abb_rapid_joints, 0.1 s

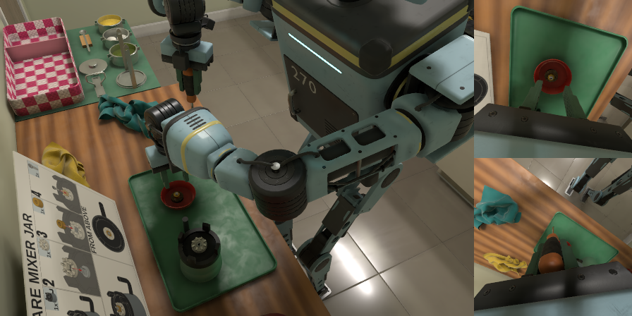R joints 123 53 -90 133 -77 92 -139, 340 -201 266, 0 0 -100, -64 77 0, 29. L joints 96 -4 -93 75 78 -85 -16, 448 -93 85, 0 0 -100, -100 9 0, 41. Torso joints 465. Base. Camera 638 496 821, -36 -57 -73, -86 52 2
T_ROB_R: MoveAbsJ [122.8,52.8,-90.4,133.3,-76.9,92.0,-138.9], vmax, fine, tool0;
T_ROB_R: g_MoveTo 28.9;
T_ROB_L: MoveAbsJ [95.9,-3.5,-92.8,74.9,78.1,-84.9,-16.0], vmax, fine, tool0;
T_ROB_L: g_MoveTo 41.5;
Set_torso [465.0];
Set_base [0.0,0.0,0.0];

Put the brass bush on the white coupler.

T_ROB_R: g_MoveTo 0.0;
T_ROB_L: MoveAbsJ [94.9,-3.9,-93.3,73.5,77.3,-84.0,-16.7], vmax, fine, tool0;
T_ROB_L: g_MoveTo 30.5;
